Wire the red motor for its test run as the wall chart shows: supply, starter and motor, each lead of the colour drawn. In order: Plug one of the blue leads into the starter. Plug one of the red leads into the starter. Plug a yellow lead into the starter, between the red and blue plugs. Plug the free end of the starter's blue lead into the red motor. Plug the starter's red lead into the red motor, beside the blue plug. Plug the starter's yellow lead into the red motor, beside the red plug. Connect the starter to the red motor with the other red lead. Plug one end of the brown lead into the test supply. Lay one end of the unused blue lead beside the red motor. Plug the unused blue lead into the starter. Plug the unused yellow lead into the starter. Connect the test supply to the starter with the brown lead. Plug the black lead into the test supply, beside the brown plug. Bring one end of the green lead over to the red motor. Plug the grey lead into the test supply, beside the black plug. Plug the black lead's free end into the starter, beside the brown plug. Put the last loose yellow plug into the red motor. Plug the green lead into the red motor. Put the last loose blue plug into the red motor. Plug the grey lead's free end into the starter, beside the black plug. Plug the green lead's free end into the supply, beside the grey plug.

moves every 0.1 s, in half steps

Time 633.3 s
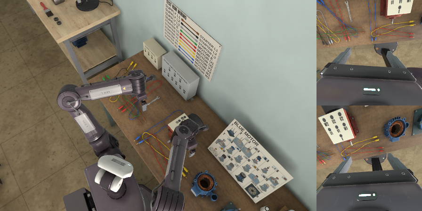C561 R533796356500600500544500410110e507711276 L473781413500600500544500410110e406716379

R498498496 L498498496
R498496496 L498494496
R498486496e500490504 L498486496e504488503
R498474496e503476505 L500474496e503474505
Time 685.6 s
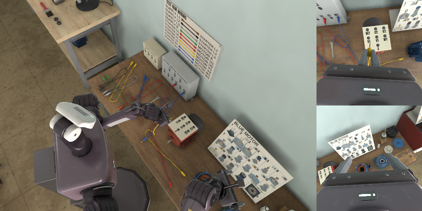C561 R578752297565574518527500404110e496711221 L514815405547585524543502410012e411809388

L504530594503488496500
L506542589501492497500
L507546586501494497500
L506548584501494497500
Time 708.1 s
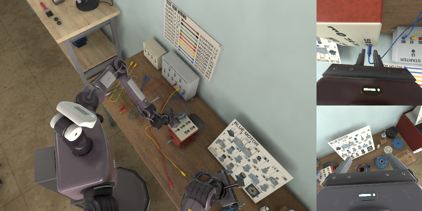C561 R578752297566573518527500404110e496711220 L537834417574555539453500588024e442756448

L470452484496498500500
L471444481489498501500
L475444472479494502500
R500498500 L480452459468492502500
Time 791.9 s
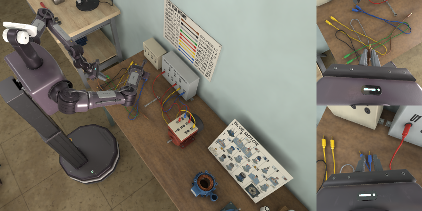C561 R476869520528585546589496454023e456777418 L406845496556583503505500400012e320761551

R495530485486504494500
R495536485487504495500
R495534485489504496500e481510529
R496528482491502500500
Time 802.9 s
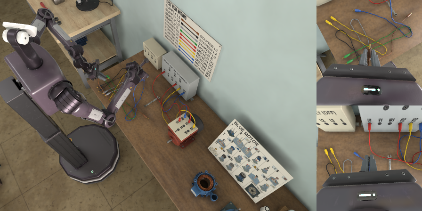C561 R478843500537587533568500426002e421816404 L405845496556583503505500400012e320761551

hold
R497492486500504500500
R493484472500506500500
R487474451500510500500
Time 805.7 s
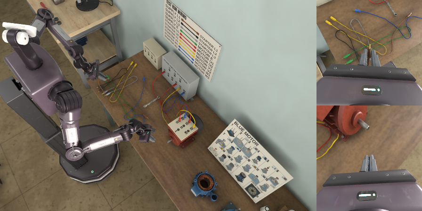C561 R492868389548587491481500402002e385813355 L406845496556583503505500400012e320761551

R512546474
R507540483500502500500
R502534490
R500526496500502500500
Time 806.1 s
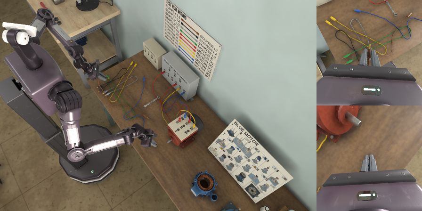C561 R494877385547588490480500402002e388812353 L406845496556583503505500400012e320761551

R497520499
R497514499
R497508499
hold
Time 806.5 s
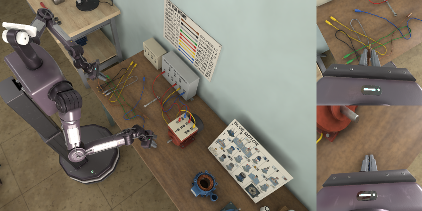C561 R494880385547588490479500402002e388812353 L406845496556583503505500400012e320761551

hold
hold
hold
R498498501
R499498503
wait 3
R497498499500500500521
hold
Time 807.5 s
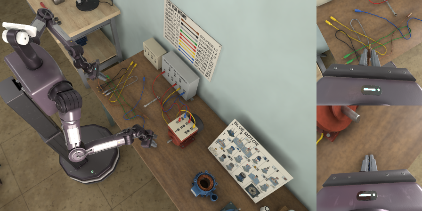C561 R494880386547588490479500402002e389812353 L406845496556583503505500400012e320761551

hold
hold
hold
hold
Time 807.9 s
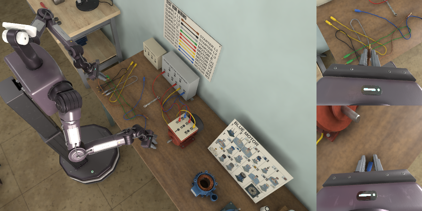C561 R494880386547588490479500402023e389812353 L406845496556583503505500400012e320761551

hold
hold
R498494501
R498486501
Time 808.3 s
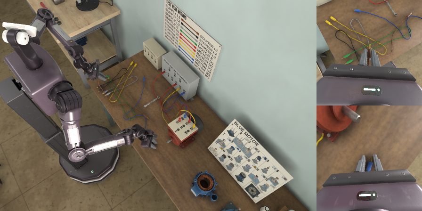C561 R494879386547588490479500402023e389812353 L406845496556583503505500400012e320761551

R499472498
R497454499
R498434501e490510516
R500416500e490518534
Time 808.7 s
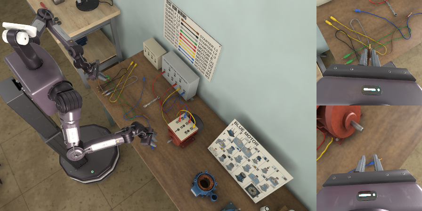C561 R494867386547588490479500402023e386813355 L406845496556583503505500400012e320761551

R500400500e491532567
R498388501e498544606
R500386504500498500500e519544638
R502390513500496500500e539532652
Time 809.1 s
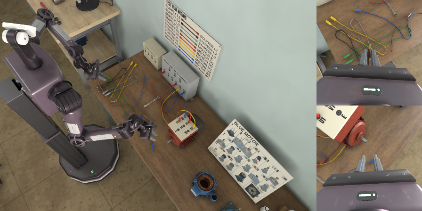C561 R494843386548587491480500402023e386821377 L406845496556583503505500400012e320761551

R509406531501494502500e551514631
R516424555501488502500e555502593
R523442578502480499500e554496560
R529460600504476498500
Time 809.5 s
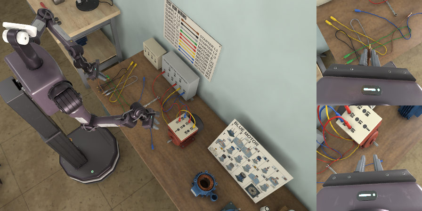C561 R499828401548588498492502400023e397823401 L406845496556583503505500400012e320761551

R532470611504472498500
R534472615504472498500
R535474617503472496500
R535476617504472494500
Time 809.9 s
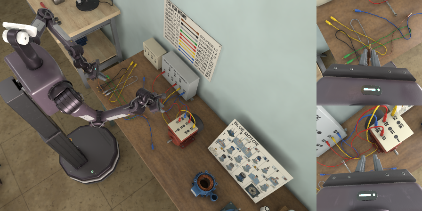C561 R506823424549587508511503401023e407820406 L406845496556583503505500400012e320761551

R533474617505470493500
R533472617505470493500
R534474619505472493500
R533474617505472491500
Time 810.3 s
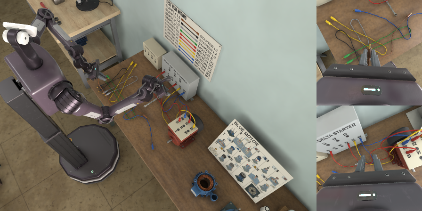C561 R515817454550584523535505407023e419816409 L406845496556583503505500400012e320761551

R533474617505472488500
R533472617505472488500
R532472616505472488500e569454509
R531474614505474487500
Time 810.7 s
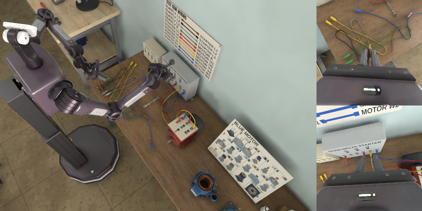C561 R523812480550579536554503416023e433808412 L406845496556583503505500400012e320761551

R522484607504474489500
R507498597502472490500
R484518581499470494500
R457542561496466497500
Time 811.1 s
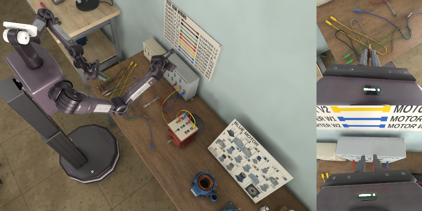C561 R522814500546577545571499430023e441800415 L406845496556583503505500400012e320761551

R434562548494464501500
R422578536493464504500
R415586531493464504500
R414586529493464504500
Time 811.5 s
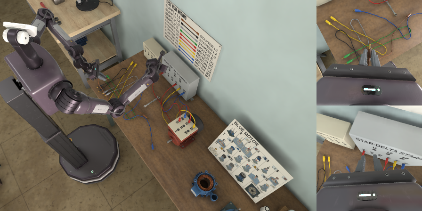C561 R505832509531580551588497452023e436804415 L406845496556583503505500400012e320761551

R417582525495464504500
R418580524497466504500
R423576524499468503500
R429566524499470503500
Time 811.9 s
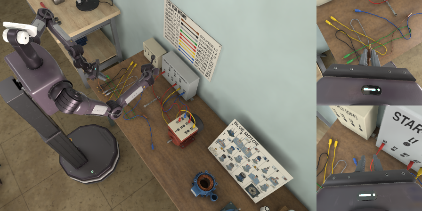C561 R488850515515582555597498477023e431808414 L406845496556583503505500400012e320761551

R435562521499472503500
R440556518502474504500
R447550515504476503500
R453544512503480501500
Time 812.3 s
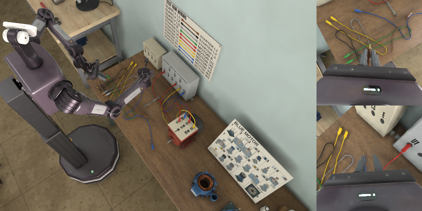C561 R475862519502582558600500496023e429809415 L406845496556583503505500400012e320761551

R462534510502486499500
R474522506502490499500
R486510503501494502500
R496502500501498502500
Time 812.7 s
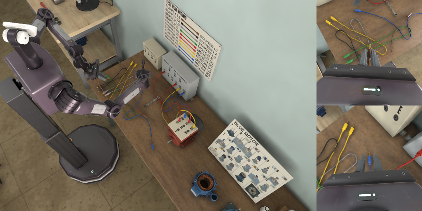C561 R471867521498581558600500503023e428809415 L406845496556583503505500400012e320761551

hold
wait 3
R498498496
L501498497
R500498496
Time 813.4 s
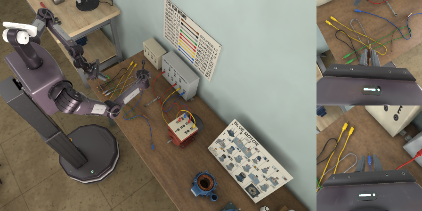C561 R471867521498581558600500503023e428809415 L406845496556583503505500400012e320761551

hold
hold
hold
R497516499
R496536500
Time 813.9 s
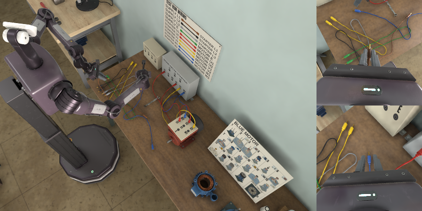C561 R471869520498581558600500503023e428809415 L406845496556583503505500400012e320761551

R496544500
R497542499
R497532499
R499520498
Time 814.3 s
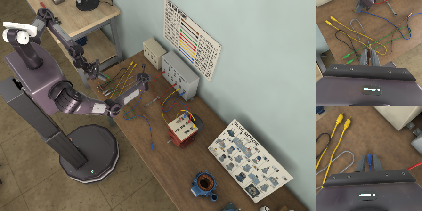C561 R470878521498581558600501503023e428809417 L406845496556583503505500400012e320761551

R499510498501500497500
hold
hold
hold
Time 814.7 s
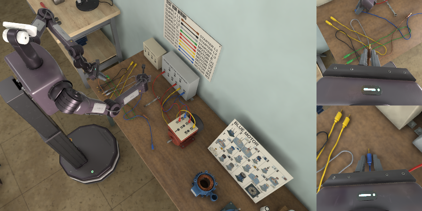C561 R470880521499581558600499503023e428809417 L406845496556583503505500400012e320761551

R498498496500500500477
hold
R499498498
hold
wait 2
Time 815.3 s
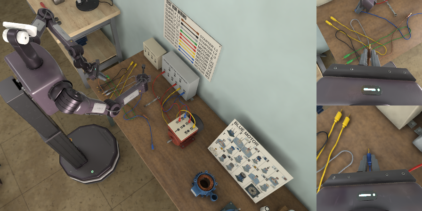C561 R470880521499581558600499503011e428809417 L406845496556583503505500400012e320761551

R499496498
R499490498
R500482496
R501468493500504500500
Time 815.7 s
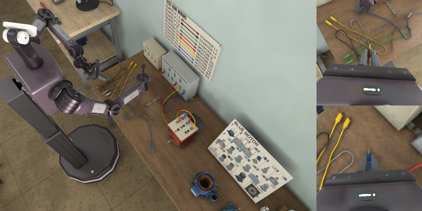C561 R470878521499581558600499503011e428809416 L406845496556583503505500400012e320761551

R503454492498506501500
R510436488496514502500
R518420482496526502500
R527412473494538501500
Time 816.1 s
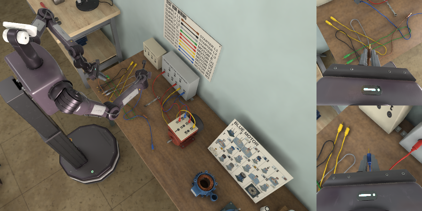C561 R473864518505582556600500490011e426811413 L406845496556583503505500400012e320761551

R536410464494546501500
R547418455496552500500
R556434446496554497500
R565456437499552498500
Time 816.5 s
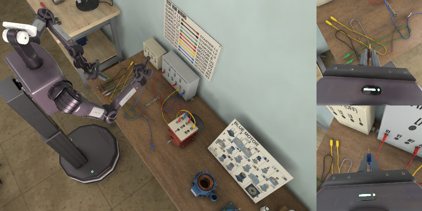C561 R483847509526584547589499454011e424814409 L406845496556583503505500400012e320761551

R570476434503550496500
R571494441505544496500
R565506450505536497500
R554522469505526497500
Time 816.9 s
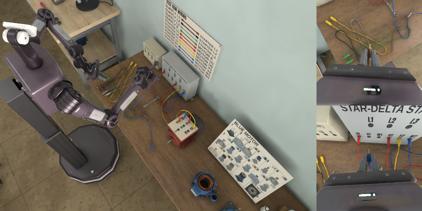C561 R497844497541583539571499429011e427814402 L406845496556583503505500400012e320761551

R542536486504518498500
R537546498504510498500
R532552507502506499500
R524550508
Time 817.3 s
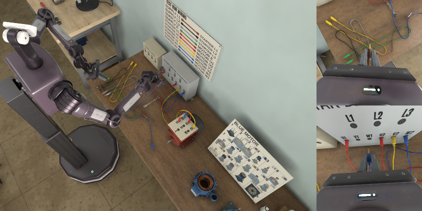C561 R507854495546581536561500421011e431811402 L406845496556583503505500400012e320761551

R518540509501502497500
R512528505
R505516502
R503506501
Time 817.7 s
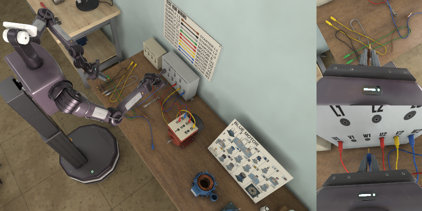C561 R511862497547581535560500420011e433810404 L406845496556583503505500400012e320761551

hold
R497498499
hold
hold
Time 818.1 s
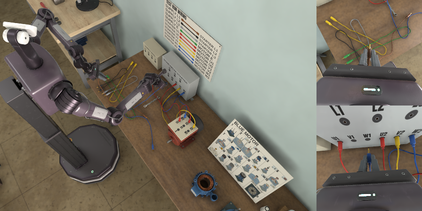C561 R511863497547581535560500420011e433810404 L406845496556583503505500400012e320761551

hold
R503498501
R508498507500502500500
R514498511
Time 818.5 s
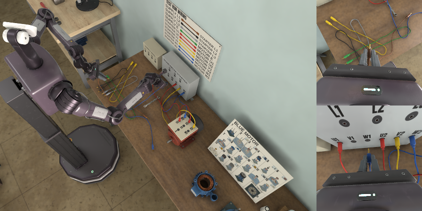C561 R512863498547581535560500420011e433809406 L406845496556583503505500400012e320761551

R518498514
R518496514
R514496511
R511496508
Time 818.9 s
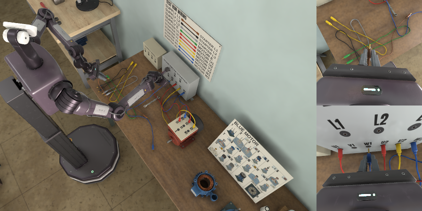C561 R516863501547581535559500420011e436806411 L406845496556583503505500400012e320761551

R510496506
R509498505
R506498504
hold
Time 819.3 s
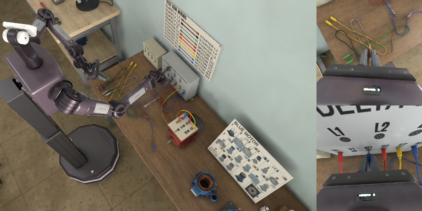C561 R518863502547581535559500420011e437804413 L406845496556583503505500400012e320761551

hold
R510498506
R520498513
R523498515
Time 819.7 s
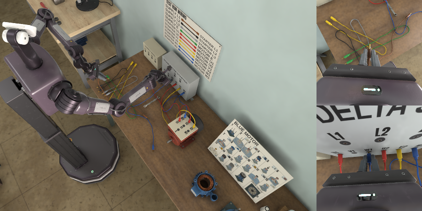C561 R520863504547581534560500420011e438803416 L406845495556583503505500400012e320761551

R523498515
R520498513
hold
hold
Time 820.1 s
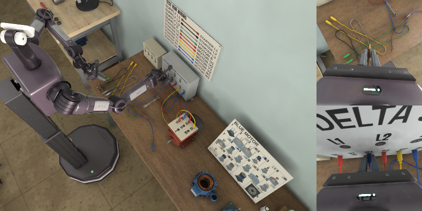C561 R521863504546582534560499420011e439800419 L405845495556582503505500400012e320761551

R512498507
R506498504
R502498499
R498498496
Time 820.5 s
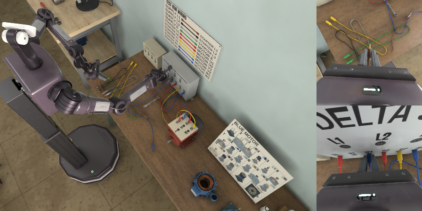C561 R521863504547582534559500420011e438802417 L406845496556583503505500400012e320761551

R496498497504500498500
hold
hold
hold
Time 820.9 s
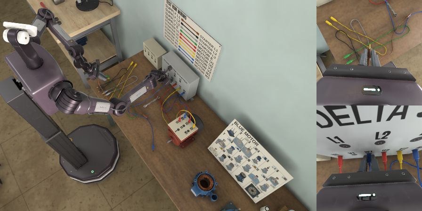C561 R521863504547581535559500420011e438803416 L406845496556583503505500400012e320761551

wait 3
R496496495
hold
hold
L496498497
hold
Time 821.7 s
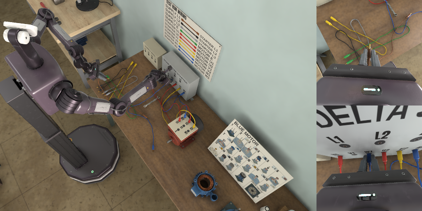C561 R521863504547581535559500420011e438803415 L406845496556583503505500400012e320761551

R494498496500500500513
hold
hold
hold
hold
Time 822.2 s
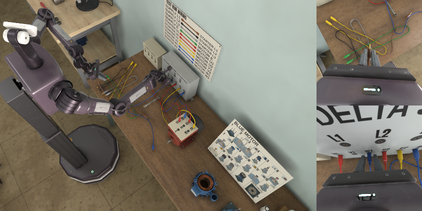C561 R520863504547581535559500420024e438803415 L406845495556583503505500400012e320761551

hold
R498496496
R492490493
R485482487
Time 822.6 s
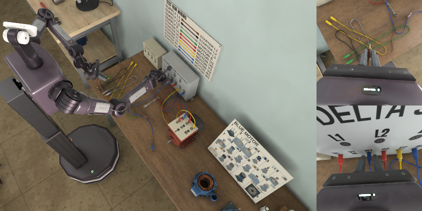C561 R520862503547581535559500420024e437804414 L406845496556583503505500400012e320761551

R478472482
R472460478
R470450479
R466444490
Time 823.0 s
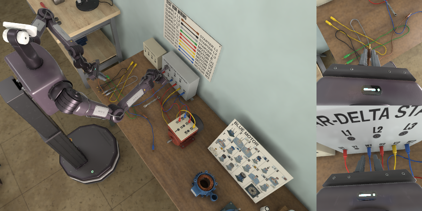C561 R514854499547581535559500420024e434808407 L406845495556583503505500400012e320761551

R462446503500498500500
R453456523501498497500
R440476545503496496500
R429492559505496496500
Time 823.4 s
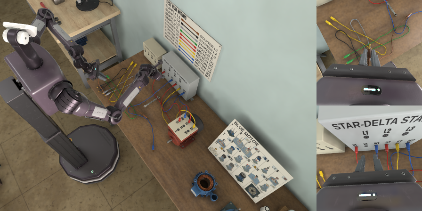C561 R504845505548580537561500421024e431810407 L406845496556583503505500400012e320761551

R422506567505496496500e502496517
R417512572504494494500
R417516572504494494500
R415518573505490496500
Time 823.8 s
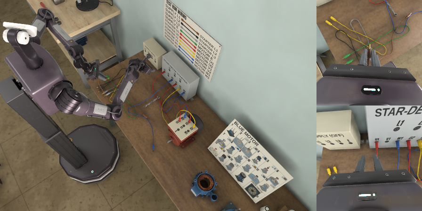C561 R486848521550576541564500423024e431809411 L406845496556583503505500400012e320761551

R417524572505488496500
R416530570503480496500
R419540566502472499500
R424546562500466500500
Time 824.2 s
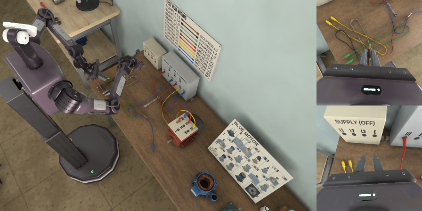C561 R468855537545575550575500434024e427808420 L406845496556583503505500400012e320761551

R430546557500462500500
R439542548503462501500
R451534540504468500500
R465522528504476498500
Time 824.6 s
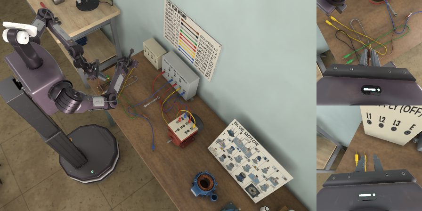C561 R454865549530574560590500456024e423807427 L406845496556583503505500400012e320761551

R477512516502484499500
R487506506501492502500
hold
R499498498
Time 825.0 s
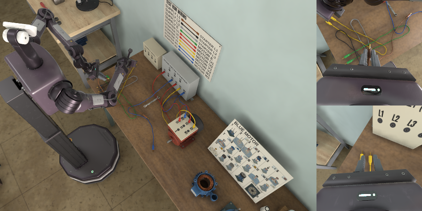C561 R451867552525573563593500462024e423806430 L406845496556583503505500400012e320761551

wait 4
R503498496
hold
hold
hold
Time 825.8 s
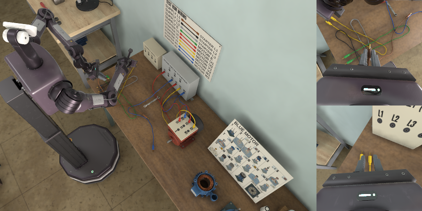C561 R451867552525573563593500462024e423806430 L406845496556583503505500400012e320761551

R502516499
R503534501501500497500
R502542504
R502542504
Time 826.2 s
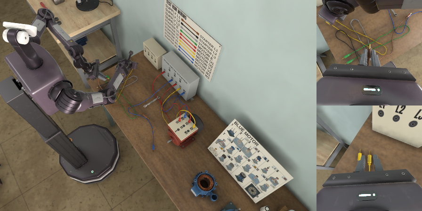C561 R452875553526573563593499463024e421804433 L406845496556583503505500400012e320761551

R501532502
R500520500
R498510496
hold
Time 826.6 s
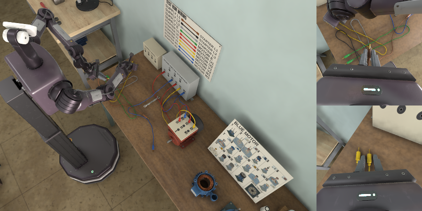C561 R452879554526573563593499462024e419802438 L406845496556583503505500400012e320761551

hold
hold
R500496496500500500476
hold
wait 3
